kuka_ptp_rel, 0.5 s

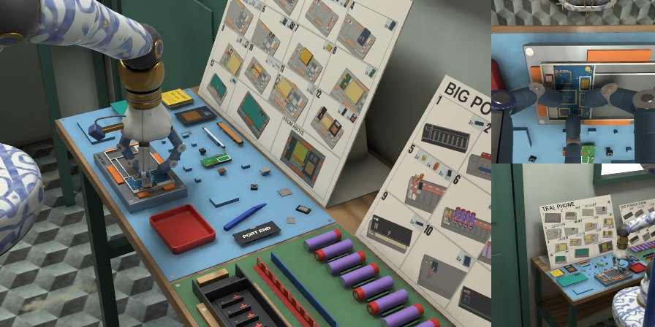R joints -107 -51 -104 128 -63 58 -18, 403 -81 34, 0 0 -100, 51 86 0, 27, tips 0 -22 133, 18 11 133, -18 11 133. Torso joints 480. Base. Camera 40 -1073 717, 42 74 -53, 87 -49 0

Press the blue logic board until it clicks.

PTP_REL {A1 0.47, A2 0.12, A3 -0.36, A4 1.33, A5 -0.77, A6 -0.91, A7 0.72}
GRIP(14.6)
SET_thumb({thumb_x 0.0, thumb_y 2.7, thumb_z 0.2})
SET_index({index_x -2.0, index_y -0.8, index_z 0.2})
SET_middle({middle_x 1.4, middle_y -0.8, middle_z 0.3})
